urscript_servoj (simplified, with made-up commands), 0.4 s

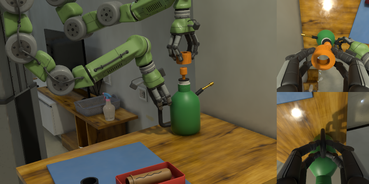R joints -25 -3 32 85 143 114 51, 516 12 132, 30 16 -94, -46 89 0, 10, tips 19 -12 146, 18 14 146, -18 14 145, -18 -13 146. L joints -13 25 72 14 57 -144 112, 599 75 304, 0 0 -100, -74 -67 0, 38, tips 20 28 146, 18 -27 146, -18 -27 146, -18 29 146. Torso joints 795. Base. Camera 692 -1362 580, -19 94 -27, 98 17 -8
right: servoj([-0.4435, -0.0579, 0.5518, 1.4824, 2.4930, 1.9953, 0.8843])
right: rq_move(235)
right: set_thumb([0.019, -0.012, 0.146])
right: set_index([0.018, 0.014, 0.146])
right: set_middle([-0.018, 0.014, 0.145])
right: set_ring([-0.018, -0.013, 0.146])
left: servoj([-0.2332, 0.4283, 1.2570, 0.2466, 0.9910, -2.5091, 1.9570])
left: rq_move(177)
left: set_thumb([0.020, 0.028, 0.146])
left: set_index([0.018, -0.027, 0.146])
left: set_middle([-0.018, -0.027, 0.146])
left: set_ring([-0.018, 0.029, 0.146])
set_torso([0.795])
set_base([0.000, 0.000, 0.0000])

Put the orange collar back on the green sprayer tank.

right: servoj([-0.4441, -0.0582, 0.5533, 1.4833, 2.4917, 1.9971, 0.8834])
right: rq_move(255)
right: set_thumb([0.019, 0.012, 0.132])
right: set_index([0.017, -0.021, 0.125])
right: set_middle([-0.019, -0.019, 0.126])
right: set_ring([-0.019, 0.019, 0.128])
left: servoj([-0.2722, 0.4416, 1.2588, 0.2229, 0.9715, -2.4839, 2.4802])
left: rq_move(207)
left: set_thumb([0.019, 0.003, 0.136])
left: set_index([0.018, 0.010, 0.130])
left: set_middle([-0.018, 0.010, 0.130])
left: set_ring([-0.018, -0.009, 0.130])
